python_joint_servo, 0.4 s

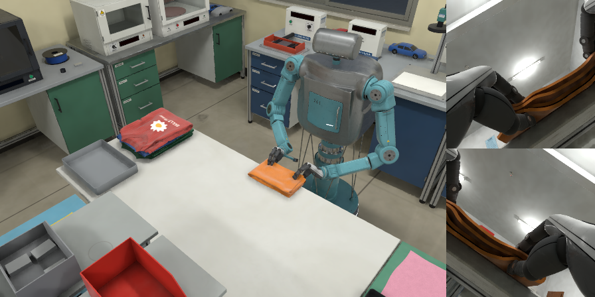R joints 19 18 -56 86 -117 -52 132, 517 -45 19, 94 24 -24, 23 6 97, 4, tips 15 35 125, 20 55 126, 4 54 126. L joints 15 26 -50 90 -122 -49 142, 519 105 19, 93 -27 -24, -23 7 -97, 5, tips 16 -32 125, 21 -51 126, 9 -53 127. Torso joints 249. Base. Camera 1669 825 1204, -55 -58 -60, -70 71 -4
right.servo_j([0.329, 0.323, -0.979, 1.499, -2.038, -0.911, 2.296])
right.gripper.move(0.004)
right.move_thumb(0.015, 0.035, 0.125)
right.move_index(0.020, 0.055, 0.126)
right.move_middle(0.004, 0.054, 0.126)
left.servo_j([0.266, 0.460, -0.865, 1.564, -2.127, -0.854, 2.475])
left.gripper.move(0.005)
left.move_thumb(0.016, -0.032, 0.125)
left.move_index(0.021, -0.051, 0.126)
left.move_middle(0.009, -0.053, 0.127)
torso.move(0.249)
base.move(0.000, 0.000, 0.000)

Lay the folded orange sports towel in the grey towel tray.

right.servo_j([0.264, 0.322, -0.857, 1.721, -1.819, -0.704, 2.032])
right.gripper.move(0.000)
right.move_thumb(0.020, 0.073, 0.107)
right.move_index(0.019, 0.031, 0.114)
right.move_middle(0.005, 0.041, 0.119)
left.servo_j([0.198, 0.460, -0.732, 1.781, -1.910, -0.622, 2.241])
left.gripper.move(0.000)
left.move_thumb(0.019, -0.070, 0.108)
left.move_index(0.018, -0.028, 0.114)
left.move_middle(0.005, -0.038, 0.119)
